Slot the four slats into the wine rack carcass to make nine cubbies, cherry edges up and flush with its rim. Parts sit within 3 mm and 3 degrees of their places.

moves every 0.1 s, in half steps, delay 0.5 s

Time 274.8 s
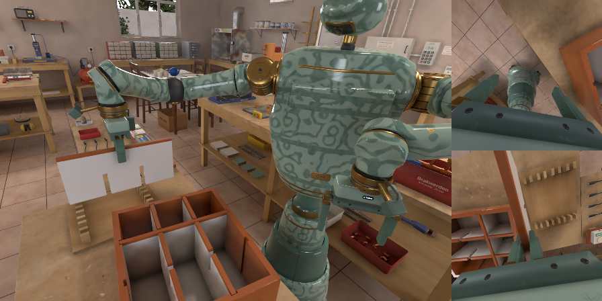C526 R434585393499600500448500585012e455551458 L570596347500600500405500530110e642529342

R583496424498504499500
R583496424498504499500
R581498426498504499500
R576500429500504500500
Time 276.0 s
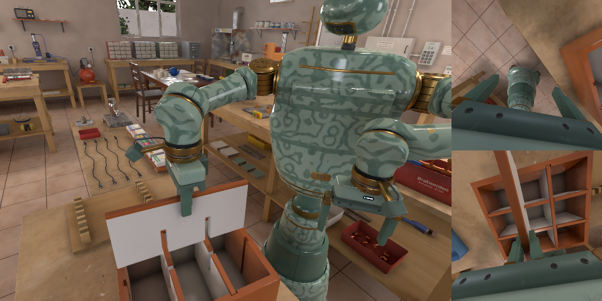C526 R483587347499600501457499590012e468552415 L570596346500600500405500530110e642529342

R503510500500498500500
R505522496
R506526495500498500500
R504524498
R502524501
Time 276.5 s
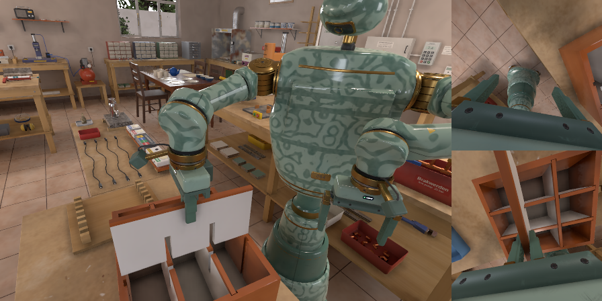C526 R484588346499600500457500590012e470553414 L570596347500600500405500530110e642529342

R500528503 L500498503
R500538503
R502548501
R502552501
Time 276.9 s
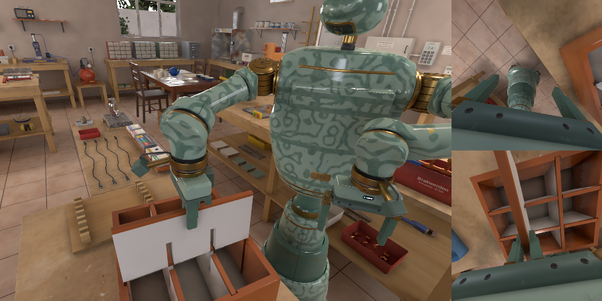C526 R485593345499600500456500590012e471557414 L570596347500600500405500530110e642529342

R502554501
R499552502
R499552502
R502552501e516532505
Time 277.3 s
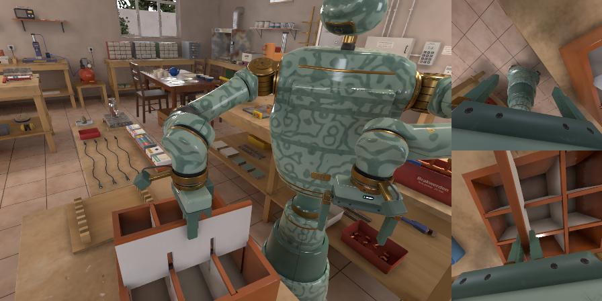C526 R485600345499600500456500590012e472561414 L570596347500600500405500530110e642529342

R502552501
R500546500
R500536500
R500526503
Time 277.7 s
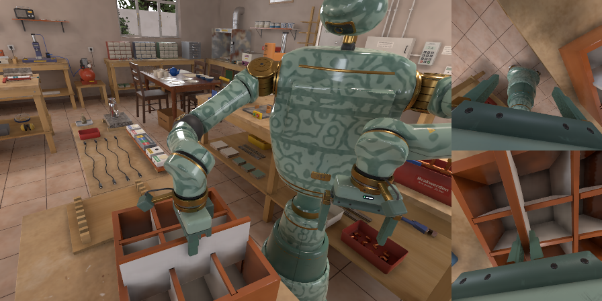C526 R485612345499600500456500590012e474567416 L570596347500600500405500530110e642529342

R500516503499500502500
R500506500
R500502500500500500526
hold
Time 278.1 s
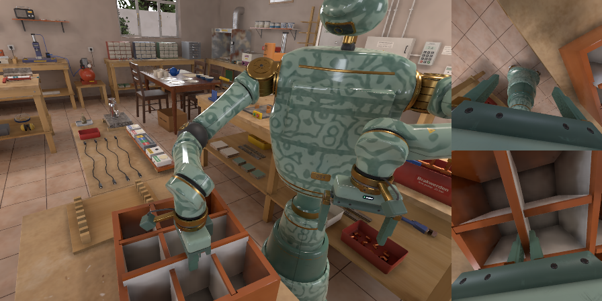C526 R485625345499600500456499590012e478574417 L570596347500600500405500530110e642529342

hold
hold
hold
hold
